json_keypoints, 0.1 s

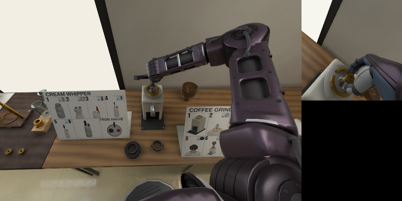R 557 -214 261, -1 1 -100, 92 -39 -1, 33, tips 13 16 104, 20 62 105, 6 62 106, -8 33 55, -18 33 49. Base. Head -22 51. Camera 122 -31 726, 58 -23 -78, -37 -93 0
{"arm": {"points": [558.5, -214.5, 381.5, 533.1, -203.4, 261.8, 581.8, -224.1, 261.2], "thumb": [12.9, 16.4, 104.3], "index": [19.6, 61.9, 105.5], "middle": [5.5, 61.9, 105.5], "ring": [-8.2, 33.5, 54.6], "little": [-17.8, 32.8, 48.9]}, "base": [0.0, 0.0, 0.000], "head": [-0.381, 0.894]}

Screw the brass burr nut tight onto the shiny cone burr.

{"arm": {"points": [557.7, -215.3, 381.6, 531.1, -217.7, 261.6, 583.9, -212.9, 261.5], "thumb": [12.9, 16.0, 104.3], "index": [19.5, 61.9, 105.5], "ring": [-8.2, 33.6, 55.7], "little": [-17.5, 32.8, 49.2]}, "base": [-0.1, -0.1, 0.000]}
